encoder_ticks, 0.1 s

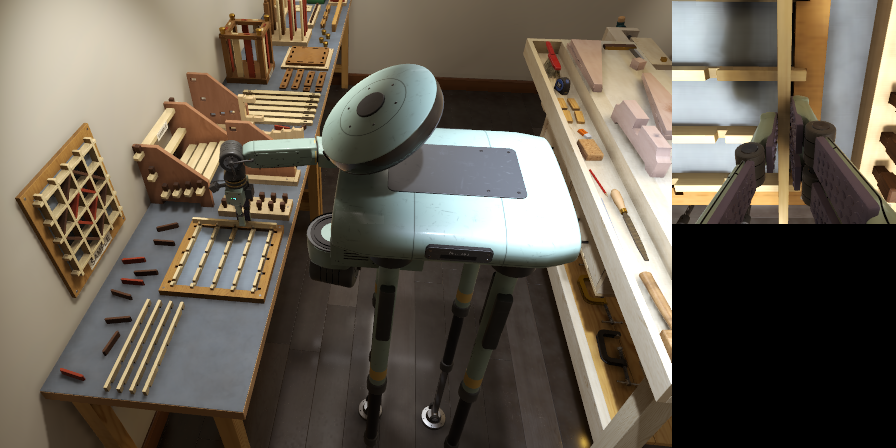R joints 100 99 -84 112 -79 92 13, 558 -309 69, 0 -1 -100, 0 -100 1, 9. Torso joints 615. Base. Camera 128 834 1133, 8 -73 -68, -99 -11 -1
3185,3180,1092,3327,1146,3092,2201,9,615,0,0,2048

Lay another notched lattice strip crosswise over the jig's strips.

3185,3174,1083,3328,1137,3085,2200,0,615,0,0,2048
